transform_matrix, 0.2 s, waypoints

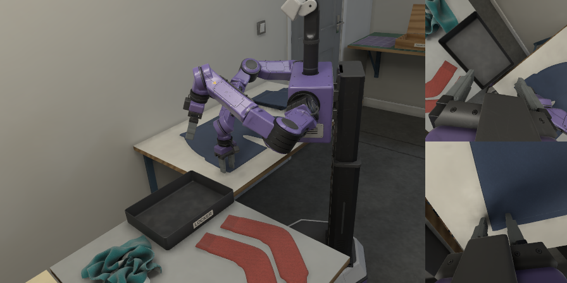R 400 161 15, 0 0 -100, -57 -82 0, 42. L 458 393 323, 34 0 -94, 20 -98 7, 94. Base. Camera 17 1539 900, 27 -85 -46, -96 -25 -10
right matrix: 0.825 -0.565 0.003 0.400 -0.565 -0.825 0.000 0.161 0.003 -0.001 -1.000 0.015; gripper: 0.042
left matrix: 0.920 0.199 0.339 0.458 0.211 -0.978 0.002 0.393 0.332 0.069 -0.941 0.323; gripper: 0.094
base: 0.000 0.000 0.000

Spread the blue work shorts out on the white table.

right matrix: 0.824 -0.565 -0.028 0.401 -0.566 -0.823 -0.045 0.161 0.003 0.053 -0.999 0.011
left matrix: 0.920 0.199 0.338 0.459 0.211 -0.978 0.002 0.393 0.331 0.069 -0.941 0.323
base: 0.000 0.000 0.001
